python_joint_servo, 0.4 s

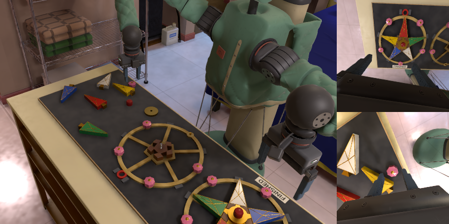R joints 128 44 -127 132 -75 67 -13, 564 -154 55, 0 0 -100, -100 3 0, 48. L joints 151 86 -123 101 -81 116 -164, 566 698 277, 0 0 -100, 0 -100 0, 110. Torso joints 468. Camera 1062 968 842, -42 -66 -63, -87 49 6
right.servo_j([2.239, 0.767, -2.217, 2.297, -1.309, 1.163, -0.220])
right.gripper.move(0.048)
left.servo_j([2.633, 1.506, -2.151, 1.763, -1.415, 2.026, -2.869])
left.gripper.move(0.110)
torso.move(0.468)

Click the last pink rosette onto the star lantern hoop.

right.servo_j([2.238, 0.763, -2.215, 2.296, -1.308, 1.162, -0.218])
